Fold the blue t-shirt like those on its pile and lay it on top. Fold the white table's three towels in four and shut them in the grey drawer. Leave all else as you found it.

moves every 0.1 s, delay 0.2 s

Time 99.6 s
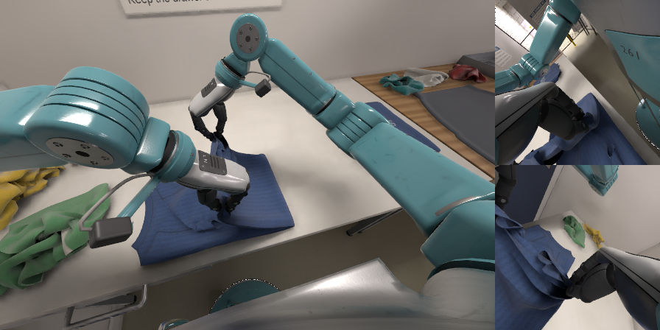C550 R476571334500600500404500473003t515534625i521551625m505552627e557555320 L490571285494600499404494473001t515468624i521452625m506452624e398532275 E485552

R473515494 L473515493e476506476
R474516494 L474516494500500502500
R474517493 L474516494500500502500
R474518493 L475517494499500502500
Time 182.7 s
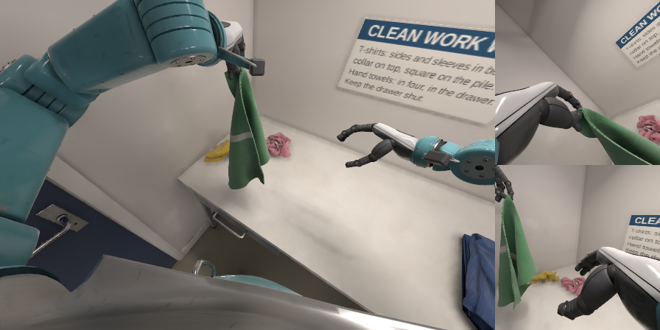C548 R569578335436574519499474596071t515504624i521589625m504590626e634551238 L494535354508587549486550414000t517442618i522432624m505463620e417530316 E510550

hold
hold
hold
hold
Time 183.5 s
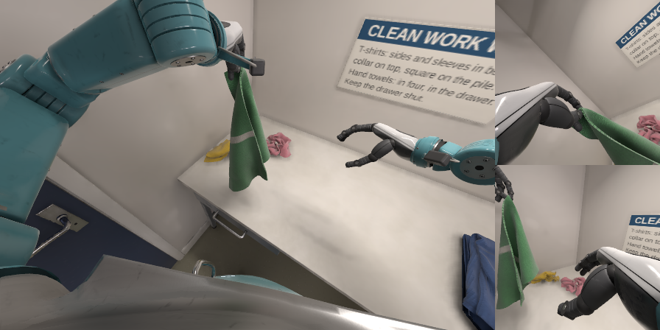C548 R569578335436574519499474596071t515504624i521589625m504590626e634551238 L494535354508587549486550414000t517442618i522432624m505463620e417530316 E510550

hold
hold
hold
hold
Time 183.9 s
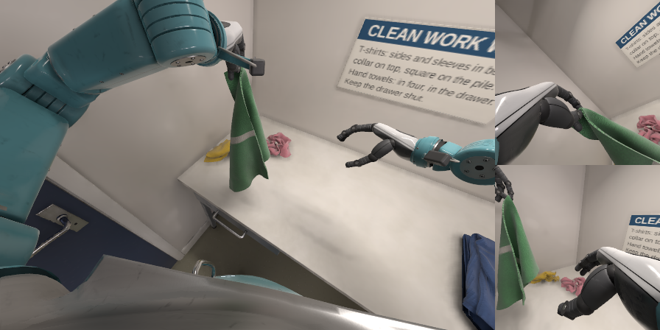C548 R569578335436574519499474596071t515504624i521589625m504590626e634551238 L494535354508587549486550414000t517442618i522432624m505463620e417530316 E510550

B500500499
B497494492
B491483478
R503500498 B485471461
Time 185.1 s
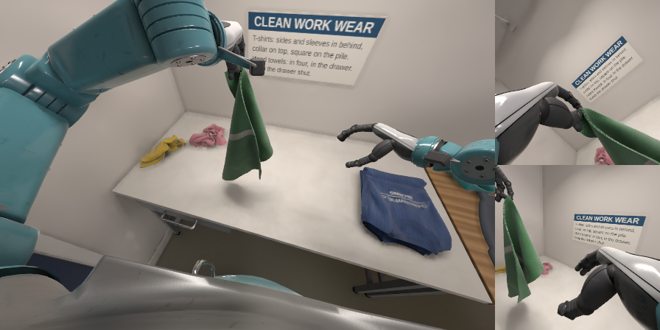C548 R569578335436574519499474596071t515504624i521589625m504590626e631551242 L493535354508587549486550414000t517442618i522432624m505463620e412530316 E510550

B494489484
hold
hold
hold
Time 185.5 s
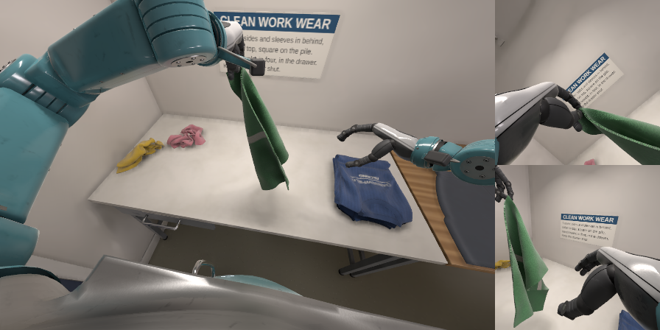C548 R569578335435574519499474596071t515504624i521589625m504590626e633551238 L493535354508587549486550415000t516442618i522432624m505463620e416530316 E510550

hold
hold
hold
hold
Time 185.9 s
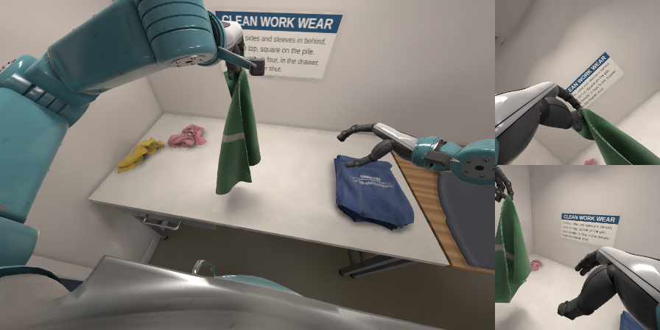C548 R569578335436574519499474597071t515504624i521589625m504590626e634551238 L494535354508587549486550414000t516442618i522432624m505463620e417530316 E510550

hold
hold
hold
hold
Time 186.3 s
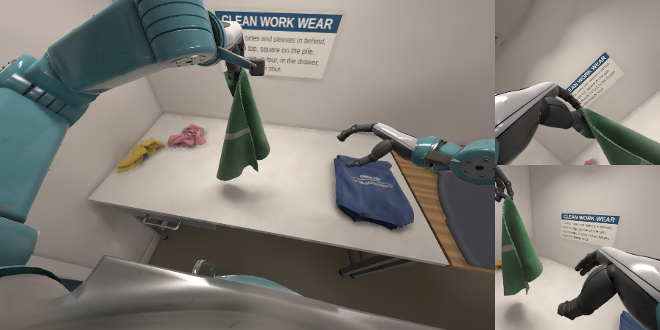C548 R569578335436574519499474597071t515504624i521589625m504590626e634551238 L494535354508587549486550414000t516442618i522432624m505463620e417530316 E510550

hold
hold
hold
hold
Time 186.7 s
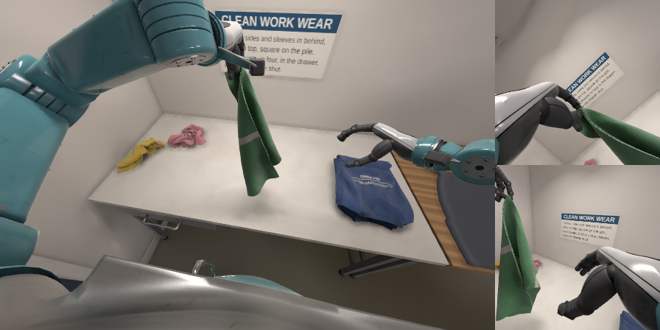C548 R569578335436574519499474597071t515504624i521589625m504590626e634551238 L494535354508587549486550414000t516442618i522432624m505463620e417530316 E510550

hold
hold
hold
hold
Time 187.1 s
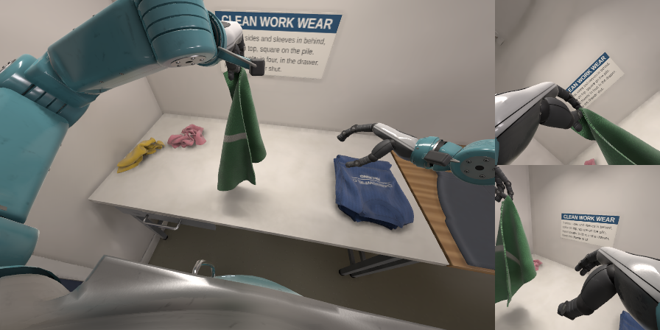C548 R569578335436574519499474596071t515504624i521589625m504590626e634551238 L494535354508587549486550414000t516442618i522432624m505463620e417530316 E510550

hold
hold
hold
hold
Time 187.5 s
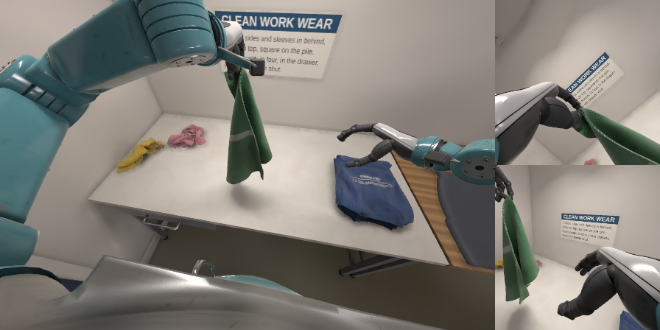C548 R569578335436574519499474596071t515504624i521589625m504590626e634551238 L494535354508587549486550414000t516442618i522432624m505463620e417530316 E510550

hold
hold
hold
hold
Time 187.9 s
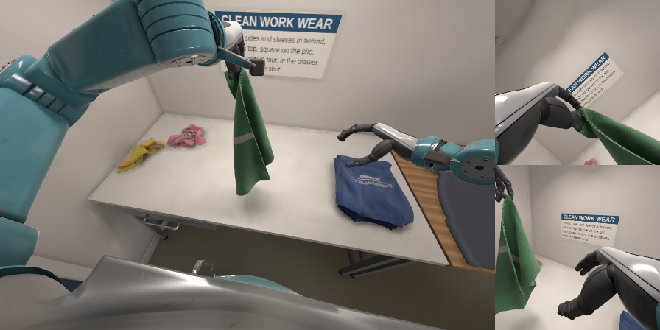C548 R569578335436574519499474596071t515504624i521589625m504590626e634551238 L494535354508587549486550414000t516442618i522432624m505463620e417530316 E510550

hold
hold
hold
hold
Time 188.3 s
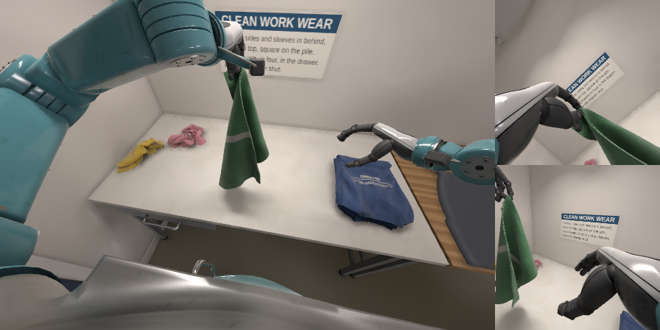C548 R569578335436574519499474596071t515504624i521589625m504590626e634551238 L494535354508587549486550414000t516442618i522432624m505463620e417530316 E510550

hold
hold
hold
hold
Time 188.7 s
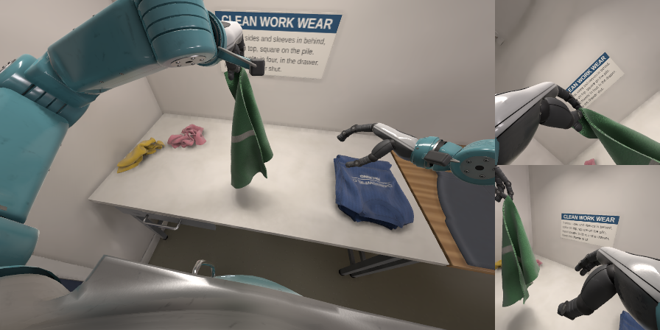C548 R569578335436574519499474596071t515504624i521589625m504590626e634551238 L494535354508587549486550414000t516442618i522432624m505463620e417530316 E510550

hold
hold
hold
hold
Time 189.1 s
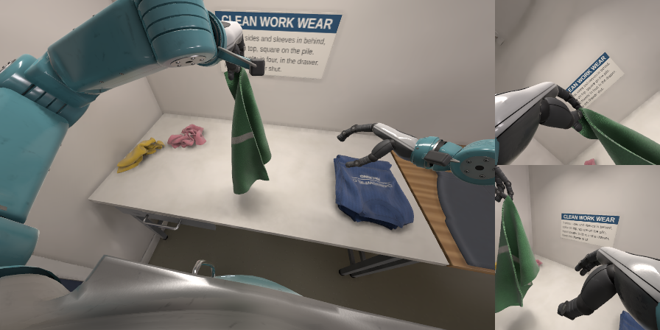C548 R569578335436574519499474596071t515504624i521589625m504590626e634551238 L494535354508587549486550414000t516442618i522432624m505463620e417530316 E510550

hold
hold
hold
hold
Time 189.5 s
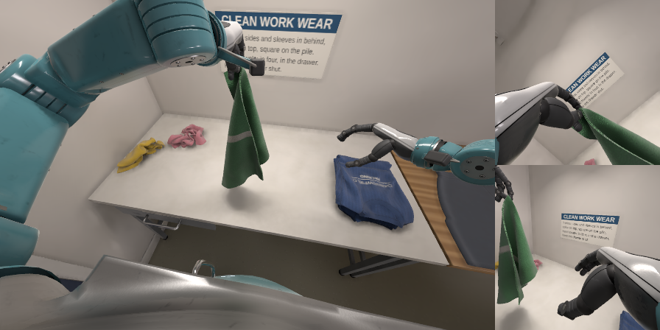C548 R569578335436574519499474596071t515504624i521589625m504590626e634551238 L494535354508587549486550414000t516442618i522432624m505463620e417530316 E510550

hold
hold
hold
hold
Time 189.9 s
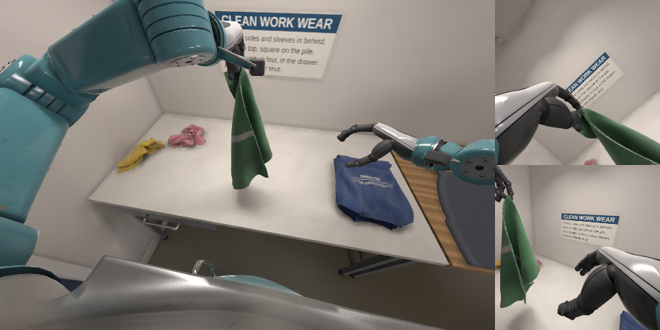C548 R569578335436574519499474596071t515504624i521589625m504590626e634551238 L494535354508587549486550414000t516442618i522432624m505463620e417530316 E510550

hold
hold
hold
hold
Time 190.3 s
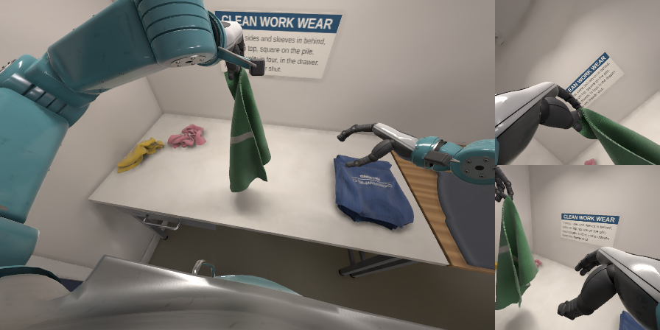C548 R569578335436574519499474596071t515504624i521589625m504590626e634551238 L494535354508587549486550414000t516442618i522432624m505463620e417530316 E510550

hold
hold
hold
hold
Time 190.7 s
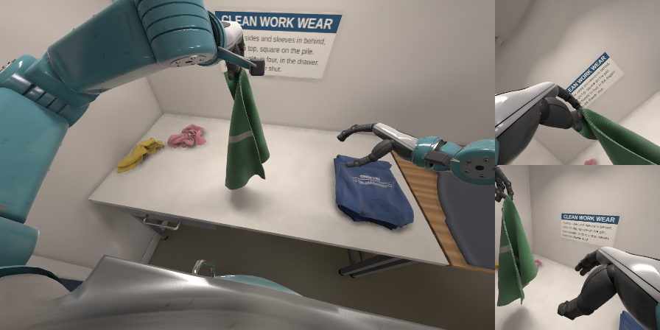C548 R569578335436574519499474596071t515504624i521589625m504590626e634551238 L494535354508587549486550414000t516442618i522432624m505463620e417530316 E510550

hold
hold
hold
hold
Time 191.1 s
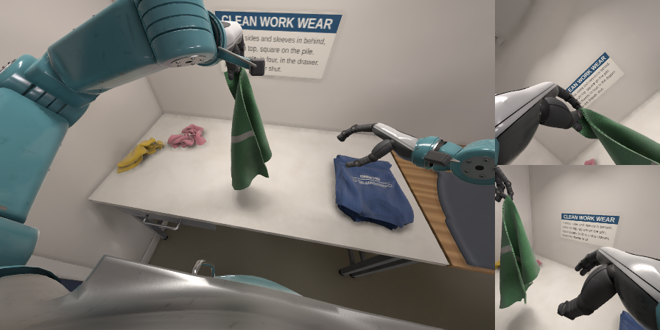C548 R569578335436574519499474596071t515504624i521589625m504590626e634551238 L494535354508587549486550414000t516442618i522432624m505463620e417530316 E510550

hold
hold
hold
hold
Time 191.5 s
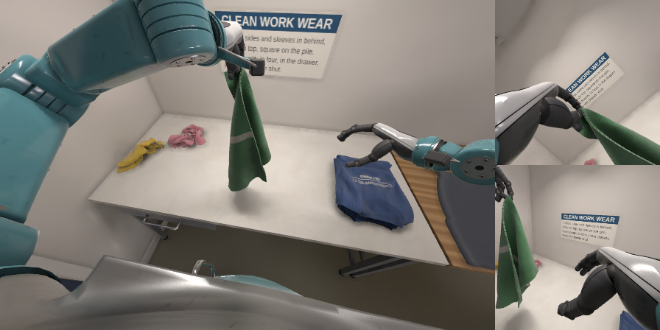C548 R569578335436574519499474596071t515504624i521589625m504590626e634551238 L494535354508587549486550414000t516442618i522432624m505463620e417530316 E510550

hold
hold
hold
hold
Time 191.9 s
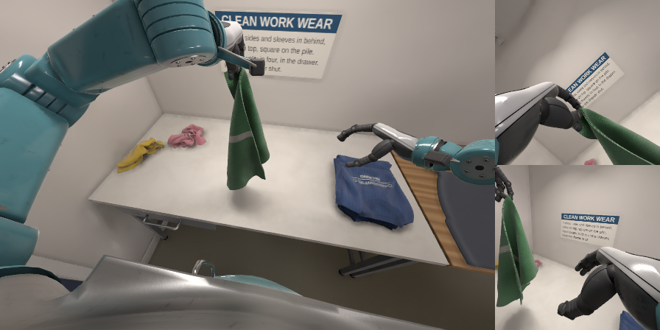C548 R569578335436574519499474596071t515504624i521589625m504590626e634551238 L494535354508587549486550414000t516442618i522432624m505463620e417530316 E510550

hold
hold
hold
hold
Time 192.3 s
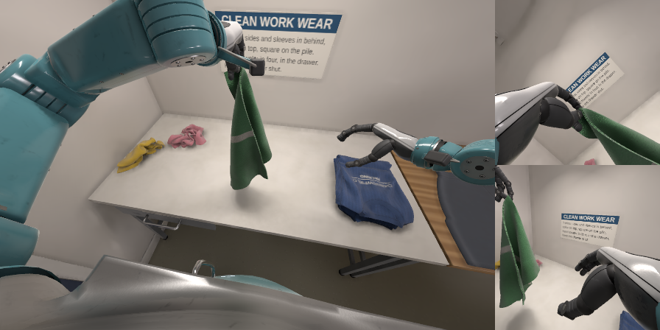C548 R569578335436574519499474596071t515504624i521589625m504590626e634551238 L494535354508587549486550414000t516442618i522432624m505463620e417530316 E510550

hold
hold
hold
hold
